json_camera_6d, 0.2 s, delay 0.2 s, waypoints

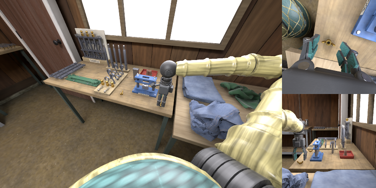R 141 44 638, 0 74 68, 33 -64 70, 64. Base. Head -21 42. Camera 513, 0 -74 -67
{"arm": {"position": [0.141, 0.044, 0.638], "rotation": [-0.945, -0.220, 0.243, 0.328, -0.639, 0.696], "gripper": 0.064}, "base": [0.000, 0.000, 0.000], "head": [-0.375, 0.739]}

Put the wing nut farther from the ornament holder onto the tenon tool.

{"arm": {"position": [0.141, 0.065, 0.657], "rotation": [-0.941, -0.225, 0.251, 0.337, -0.639, 0.691], "gripper": 0.064}, "base": [0.000, 0.000, 0.000], "head": [-0.374, 0.739]}
